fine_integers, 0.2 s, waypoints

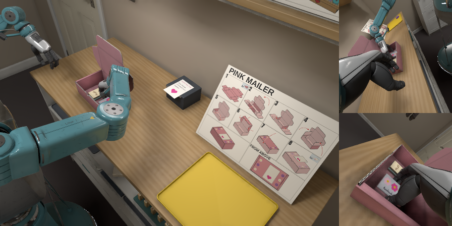R 529 79 838, 0 0 -100, 3 100 0, 50, tips 16 13 124, 21 78 125, 4 78 125. L 399 320 973, 0 0 -100, -38 93 0, 39, tips 15 -20 125, 21 -74 125, 4 -74 125. Base. Camera 134 -737 1630, 48 51 -71, 73 -69 0
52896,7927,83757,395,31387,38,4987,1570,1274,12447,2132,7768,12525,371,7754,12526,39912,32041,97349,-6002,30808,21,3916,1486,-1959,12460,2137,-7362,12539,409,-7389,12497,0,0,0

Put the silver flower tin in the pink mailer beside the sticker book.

52904,7880,83732,633,31383,2,5349,1541,1067,12457,2136,7988,12530,369,7965,12529,39903,32036,97338,-5925,30843,-19,3936,1555,-1999,12382,2198,-7491,12506,390,-7421,12504,-29,23,1
